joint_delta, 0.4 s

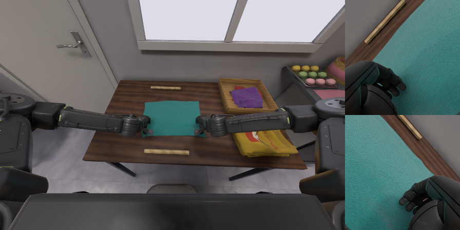R joints 83 49 -120 124 23 -61 94, 444 -147 783, 0 0 -100, 99 14 0, 54, tips 12 6 104, 18 73 105, 3 72 105, -11 73 102, -23 74 91. L joints 85 47 -122 124 23 -61 97, 444 142 783, 0 1 -100, -99 13 0, 54, tips 12 -6 105, 17 -73 105, 3 -73 105, -10 -73 102, -23 -75 92. Torso joints 677. Base. Head 0 54. Camera 127 0 1338, 59 0 -81, 0 -100 0

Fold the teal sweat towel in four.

R488494500491493501506501t500500500i500500499m500500500r500500500l500500500 L486497499491483505504499t500500499i500501500m500500500r500500500l500500500 B500500500 E501500
